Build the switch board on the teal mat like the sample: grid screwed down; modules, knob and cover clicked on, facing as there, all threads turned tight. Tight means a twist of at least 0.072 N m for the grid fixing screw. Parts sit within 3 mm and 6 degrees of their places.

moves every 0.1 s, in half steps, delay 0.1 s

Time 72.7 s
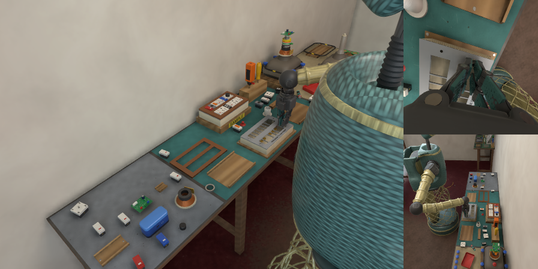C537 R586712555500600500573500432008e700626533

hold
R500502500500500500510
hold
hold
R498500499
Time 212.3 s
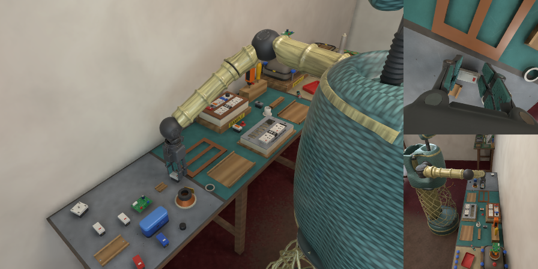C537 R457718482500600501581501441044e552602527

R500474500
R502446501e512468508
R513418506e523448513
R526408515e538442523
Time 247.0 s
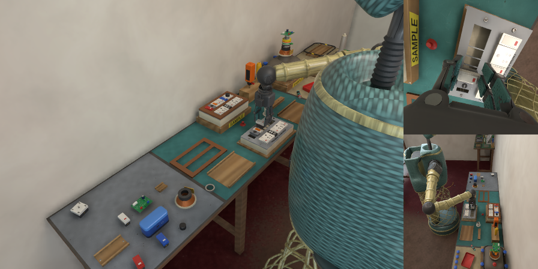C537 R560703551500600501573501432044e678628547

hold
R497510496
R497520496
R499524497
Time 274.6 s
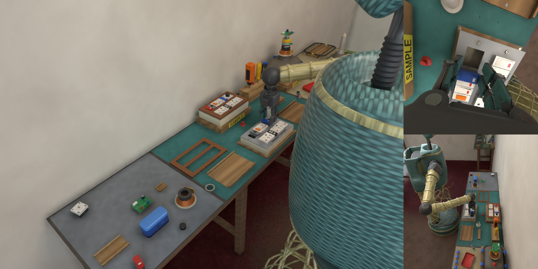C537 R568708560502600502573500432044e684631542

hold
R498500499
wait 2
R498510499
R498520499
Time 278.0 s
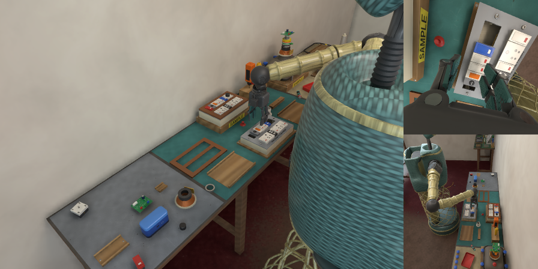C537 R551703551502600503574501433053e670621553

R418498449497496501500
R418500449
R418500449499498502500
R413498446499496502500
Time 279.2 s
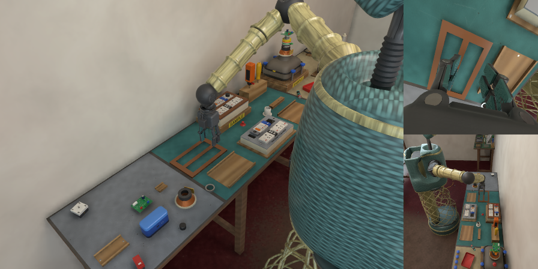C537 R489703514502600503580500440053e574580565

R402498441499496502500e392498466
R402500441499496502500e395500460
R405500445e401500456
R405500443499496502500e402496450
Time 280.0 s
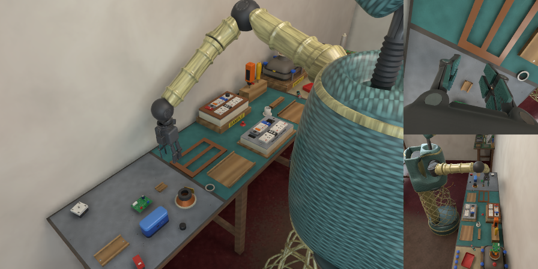C537 R446703489502600502583500444053e529580544

R404500442501496503500e423522443
R404498442499496502500e427522440
R405500443e430522437
R404500442501496503500e430526433
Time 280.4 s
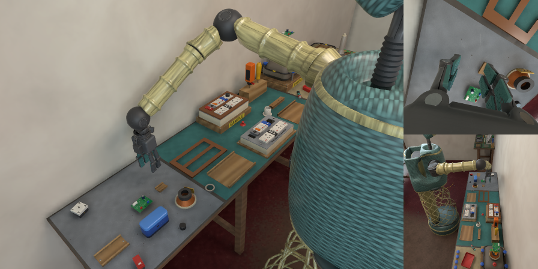C537 R427703478501600502584500446053e516584534

R404500442501496503500e432530429
R403500444499496502500e437530427
R405500445499496502500e439532424
R405498445e443536421
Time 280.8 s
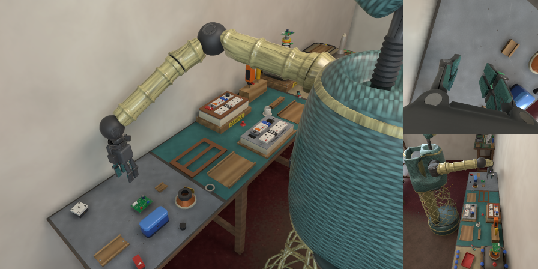C537 R406703466501600502586500449053e501590518

R405500443501496503500e445540416
R405500443e448544410
R405500445501496503500
R405502445
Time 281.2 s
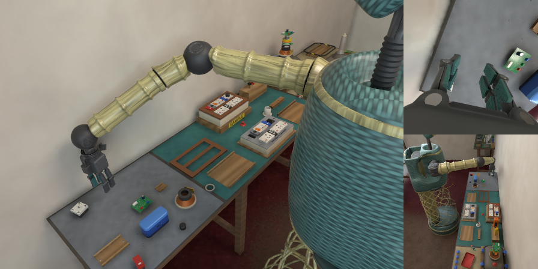C537 R385702453501600501587500451053e488599499

R409508449501498503500
R416514453501496503500
R439530466e478576398
R463548480
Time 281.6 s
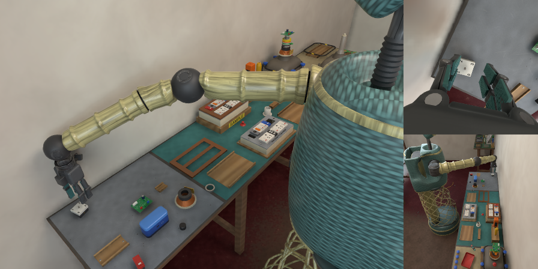C537 R365706441501600501589500453053e477616467

R483544494
R492524498
R498508504
hold
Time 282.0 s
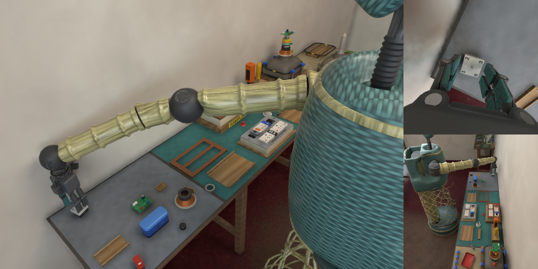C537 R363712440500600501588500453053e477623460

hold
hold
hold
R501500503
hold
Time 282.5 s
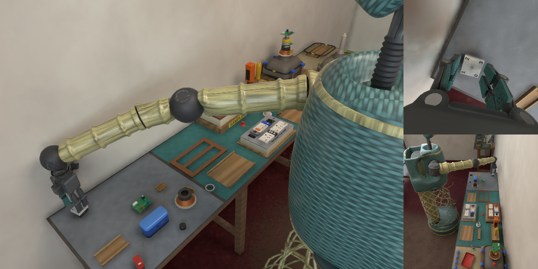C537 R363712440500600502588501453053e477623460

R503500504
hold
R502498501
hold
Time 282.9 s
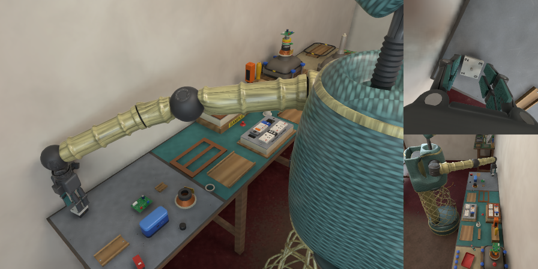C537 R363712441500600502588501453053e477622461

hold
R502512501
R503524499
R503528499
R500520500
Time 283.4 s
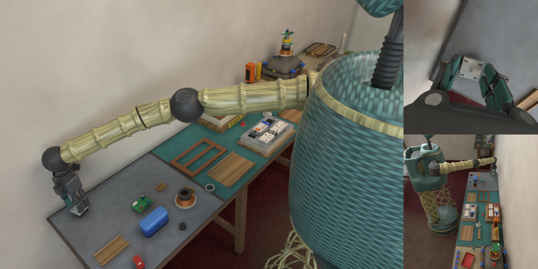C537 R363715441500600502588501453053e477624461

R500510500
R499504497
R499500497
R501500498500500500482
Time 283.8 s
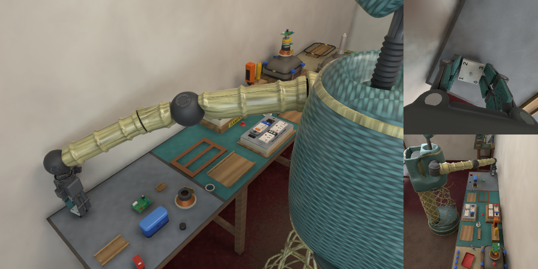C537 R363718441500600502588501453053e477626459

hold
hold
hold
R499494497
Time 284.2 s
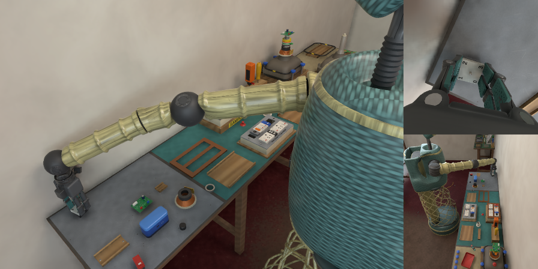C537 R363718441500600502588501453045e477626459

R501472498
R502446501
R509418509e504438555
R523410516e511426579
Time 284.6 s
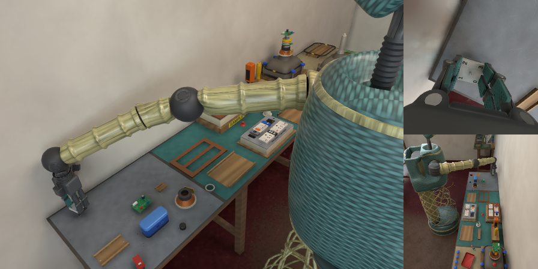C537 R363712440500600502588501453045e477621462

R550430531e522420606
R574460545498502499500e534430623
R589484554498504499500e545440626
R594494559499504497500e549454615
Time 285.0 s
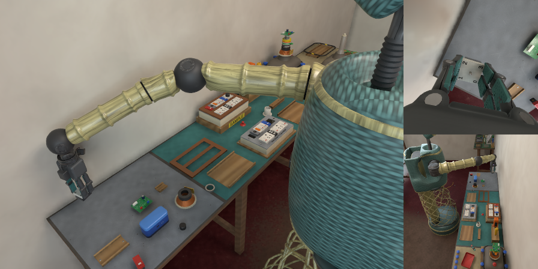C537 R373698446499600502588502453045e482605484

R596500558499504497500
R594498559499504497500
R596502558499504497500e557470590
R596500560499504497500e562472588
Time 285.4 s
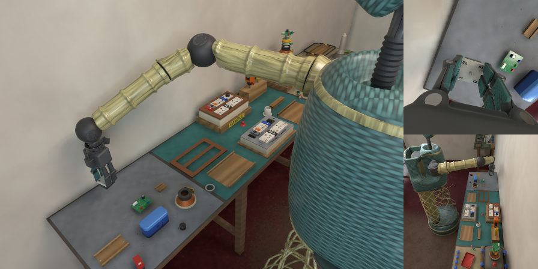C537 R393697458499600502587502450045e493594507

R596500560e563474582
R593498556499504497500e563470573
R593500556e564476569
R594500559501504498500e571478570
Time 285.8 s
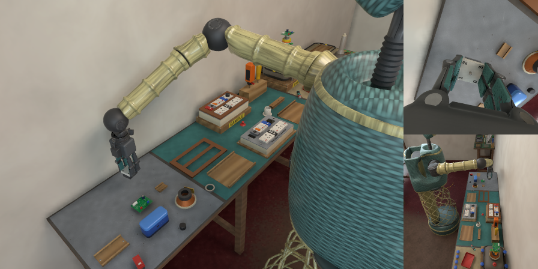C537 R414697471499600502585502448045e507587525

R594502559e572482566
R593500556499504497500e574484563
R593502556e576484559
R595500557501504498500e579484556
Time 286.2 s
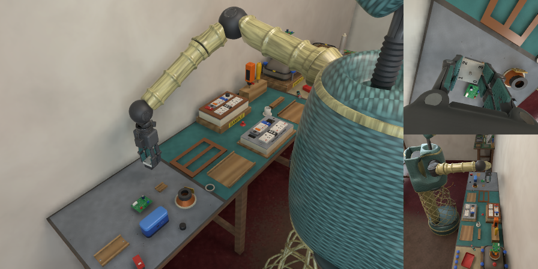C537 R434697483499600502584502446045e523583540

R595500557e583488554
R595500557501504498500e585488550
R592500558e591494551
R592500558501504498500e595496548
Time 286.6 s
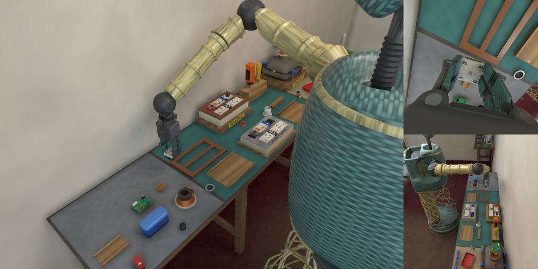C537 R455697495499600502582502443045e542580552

R593500556e595496542
R593500556501504498500e601500540
R593500556e606504538
R593500556498504499500e610508534
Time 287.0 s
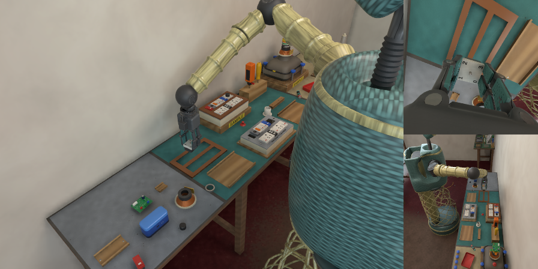C537 R475697507499600502581502441045e564579561

R593498556e615512529
R593500556501504498500e617516524
R591500555e618520517
R591500555501504498500e627526513
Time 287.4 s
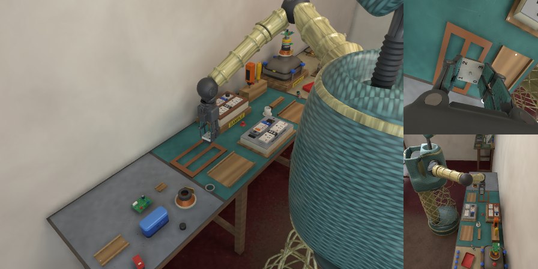C537 R496697520499600501579501439045e590582568

R591498555e630532507
R593498556501504498500e631542499
R593498556e639548492
R593500556503502499500e642562482
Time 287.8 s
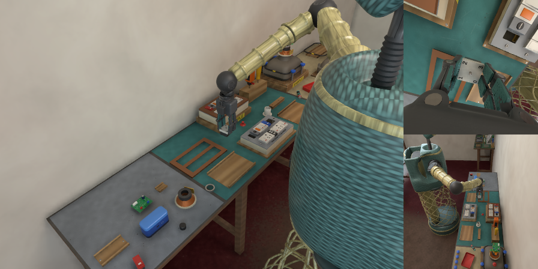C537 R516697532499600501578501437045e619589569

R589500554503504499500e637576473
R586500553501504498500
R584500552501504498500
R587498555e620586445
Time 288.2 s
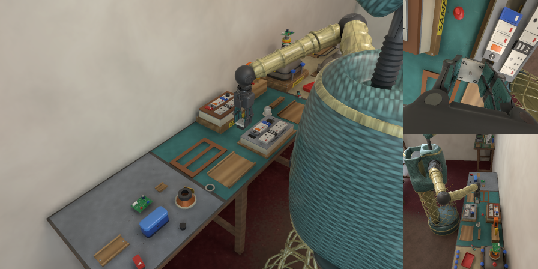C537 R536697543499600501576501435045e650606563

R590498557501504498500e615578438
R595500557501504498500e602574432
R592502558503504499500e592568429
R588508556e580554432
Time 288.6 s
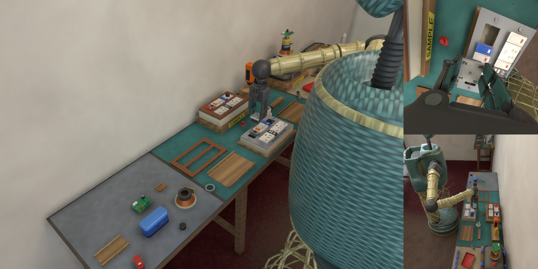C537 R556697555499600501575501433045e675624549

R570518543501502498500e553534450
R542528527502502496500e528516474
R517528515
R505518504
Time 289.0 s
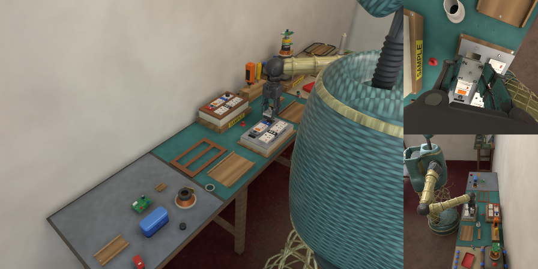C537 R571701564500600501573501432045e688633538

hold
hold
hold
R498500499
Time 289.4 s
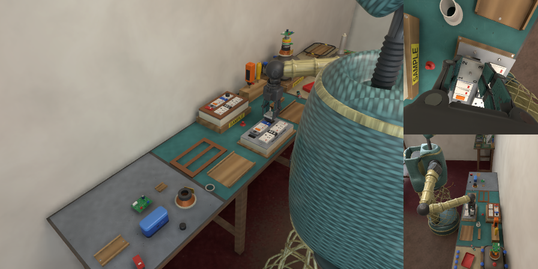C537 R572704564500600502573501432045e688633538

hold
R498506499
R499516497
R501522498
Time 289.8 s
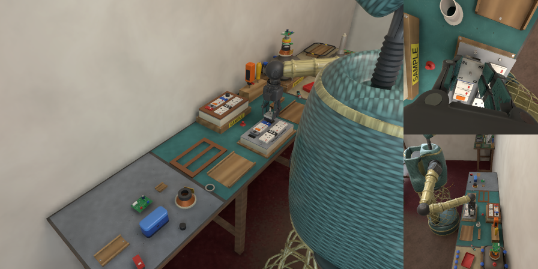C537 R571705564500600502573501432045e687632538

R501522498
R501514498
hold
hold
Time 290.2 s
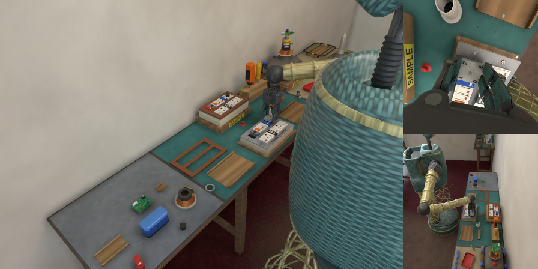C537 R571709564500600502573501432045e687632539

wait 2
R501498498
hold
R499498497
hold
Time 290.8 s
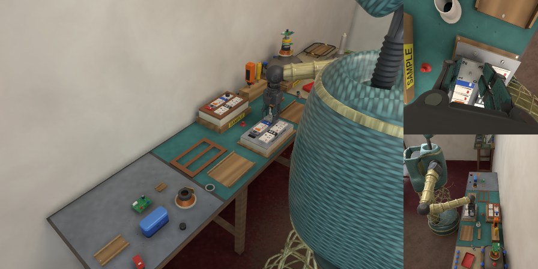C537 R572709564500600502573501432045e687632538

hold
R498508499
R498518499
R498526499
